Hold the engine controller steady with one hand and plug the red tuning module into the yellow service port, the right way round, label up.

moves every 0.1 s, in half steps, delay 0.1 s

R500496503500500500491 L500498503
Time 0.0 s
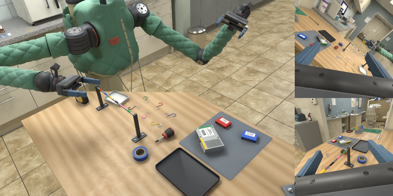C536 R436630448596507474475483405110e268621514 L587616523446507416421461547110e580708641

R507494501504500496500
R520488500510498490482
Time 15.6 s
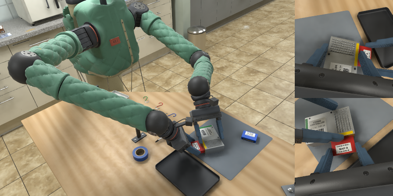C536 R532684409564576511517501401054e384592440 L547680411512572432401501483075e562674569

R504496504e517522494
Re517522494
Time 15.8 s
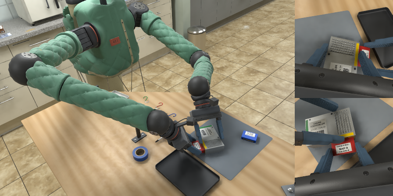C536 R533684409564576511517500401054e385594440 L547680411512572432401501483075e562674569

hold
R500494503
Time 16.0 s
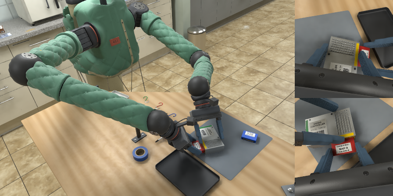C536 R533684409564576511517501401054e385594440 L547680411512572432401501483075e562674569

hold
hold
R507496504e520524494 L497498503
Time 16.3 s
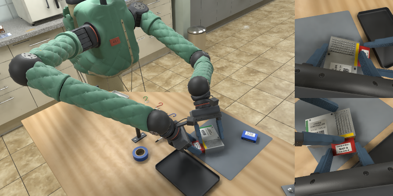C536 R533684409564576511517500401054e385594440 L547680411512572432401501483075e562674569

R513496507e521530493 L494498503500502503500
R516498507499500499500e520536491 L492498500500502506500
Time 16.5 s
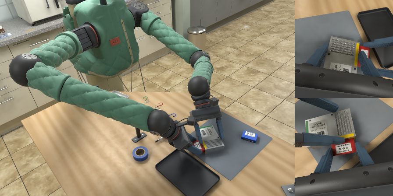C536 R534684409564576512517500402054e385595439 L547680411512572432401501483075e562675569

R517498505499500496500e520538491 L489500500499502507500
R521500507500500494500 L486500500499504507500
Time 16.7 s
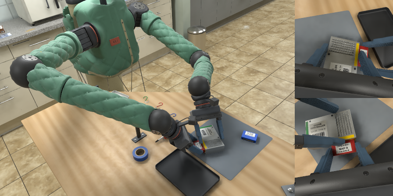C536 R534684409564576511517500402054e385597439 L547680411512572432401501483075e562674569

R523500508 L484500499
L484500499499504510500
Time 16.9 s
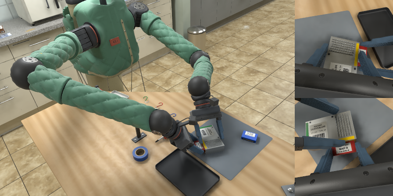C536 R535684409564576511517500402054e385598439 L547680411512572432401501483075e562675569

hold
R509498505500500497500 L489498500500502506500
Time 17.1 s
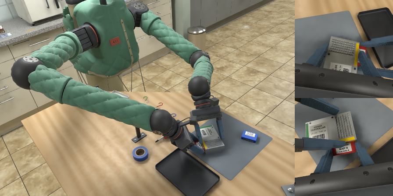C536 R535684409564576511517500402054e386598439 L547680411512572432401500483075e562675569

R503496503500500500500e511526494 L493498502500502503500
R499494504499500501500e510530493 L497496503500500500500
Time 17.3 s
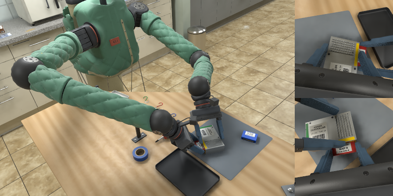C536 R535684409564576511517500402054e386598439 L547680411512572432401501483075e562674569

R497494503499500501500e506528494 L499496504
R496494504e507522496 L500496503499500499500
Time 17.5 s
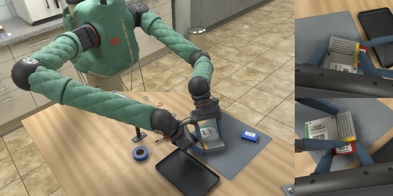C536 R535684409563577511517500402054e385599438 L547680411512572432401501483075e562674569

Re513520496
R497494503
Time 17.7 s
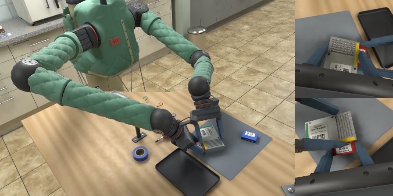C536 R535684409563577511517500401054e385600438 L547680411512572432401501483075e563674569

hold
R497494503500500500515 L501496504500498500512
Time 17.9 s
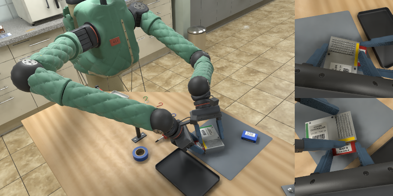C536 R535684409563577511517500401054e384600438 L547680411512572432401501483075e563674569

hold
hold
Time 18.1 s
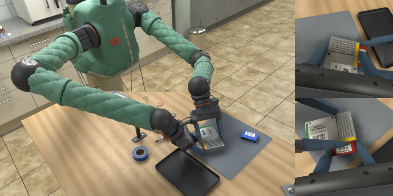C536 R535684409563577511517500401069e384600438 L548680411512572432402500483087e563674569

L499496501
R499494501 L499494504
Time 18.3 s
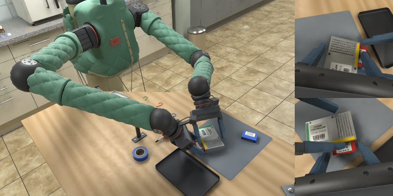C536 R535684409563577511517500401069e384600438 L547680411513572432402501482087e563674569

R489476500 L496476516
R476452499 L495454528
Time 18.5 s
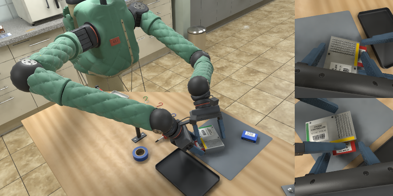C536 R535683409563577511517500401069e384600438 L547679412513572432402501482087e562674569

R466422498 L492424537
R463404498 L491406541
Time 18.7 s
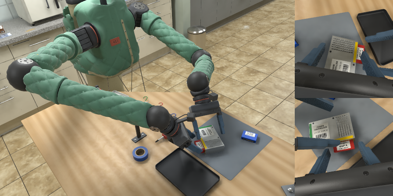C536 R532678409563577511517500401069e381599439 L547674415513572432402501482087e564673570

R469400498e479476507 L494402535
R477410500 L496414527
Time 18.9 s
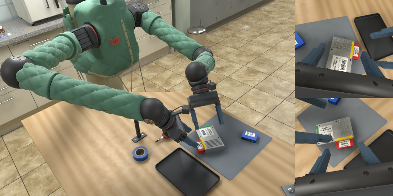C536 R528668408564576511517500401069e376596440 L546664419513572432402501482087e567670571

R487430499 L496430516e497474486
R492450500 L499450510
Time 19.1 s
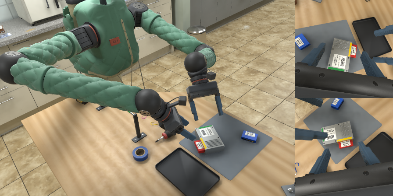C536 R526659408563577511517500401069e373592441 L546656421513572432402501482087e569666571

R496470501 L497472506
hold
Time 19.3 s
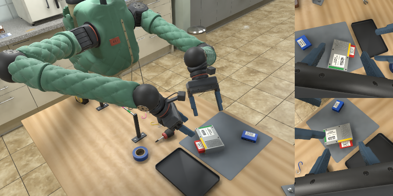C536 R525655408563577511517500401069e371591442 L546652421513572432402501482087e569663570

hold
R501496504
L500496503
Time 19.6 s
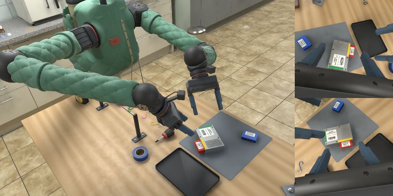C536 R525655408563577511517500401069e371591442 L545652421513572432402501482087e569663570

hold
hold
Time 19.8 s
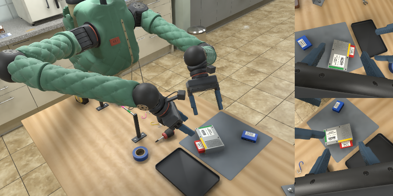C536 R525655408563577511517500401069e371590442 L545652421513572432402501482087e569663570

hold
hold
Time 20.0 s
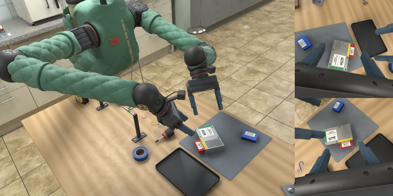C536 R525655408563577511517500401069e371590442 L545652421513572432402501482087e569663570

hold
hold
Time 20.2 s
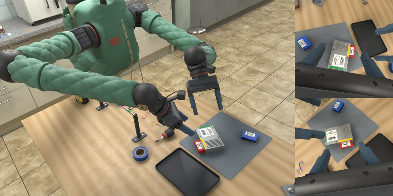C536 R525655408563577511517500401069e371590442 L545652421513572432402501482087e569663570

hold
hold
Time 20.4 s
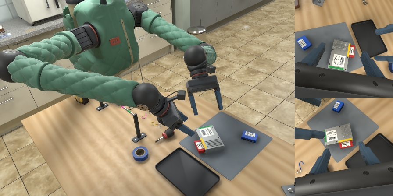C536 R525655408563577511517500401069e371590442 L545652421513572432402501482087e569663570

done
